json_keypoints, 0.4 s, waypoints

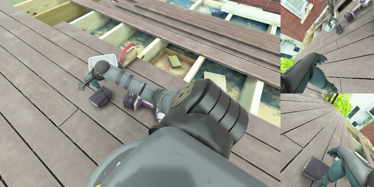R 518 -241 140, 0 0 -100, 100 0 0, 94, tips 15 -8 124, 21 101 125, 4 101 125, -12 102 122, -28 101 104. L 459 294 291, 19 10 -98, -47 88 0, 95, tips 15 8 124, 21 -102 125, 4 -102 125, -12 -103 122, -27 -98 106. Head -54 57. Camera 93 -54 690, 32 -45 -83, -81 -58 0
{"right": {"points": [518.3, -240.6, 260.4, 461.3, -240.7, 140.4, 575.0, -240.7, 140.3], "thumb": [15.0, -7.5, 124.4], "index": [21.0, 101.1, 125.3], "middle": [4.0, 101.3, 125.3], "ring": [-12.5, 101.6, 121.7], "little": [-28.2, 100.8, 104.2]}, "left": {"points": [437.0, 282.7, 408.4, 432.3, 345.1, 291.0, 486.2, 243.7, 291.1], "thumb": [15.1, 7.8, 124.3], "index": [21.0, -101.8, 125.2], "middle": [4.0, -102.1, 125.3], "ring": [-12.5, -102.8, 121.6], "little": [-27.3, -97.8, 105.6]}, "head": [-0.946, 0.987]}

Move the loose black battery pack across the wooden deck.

{"right": {"points": [518.2, -241.1, 228.6, 461.1, -241.3, 108.7, 574.9, -241.2, 108.6], "thumb": [15.0, -7.8, 124.3], "middle": [3.9, 101.1, 125.3], "ring": [-12.5, 101.5, 121.7], "little": [-28.2, 101.0, 104.6]}, "left": {"points": [436.8, 282.8, 377.3, 432.1, 345.0, 259.9, 485.8, 243.9, 260.0], "thumb": [15.2, 7.8, 124.4], "index": [21.1, -101.0, 125.8], "middle": [4.0, -101.9, 125.3], "little": [-28.2, -101.1, 103.6]}}
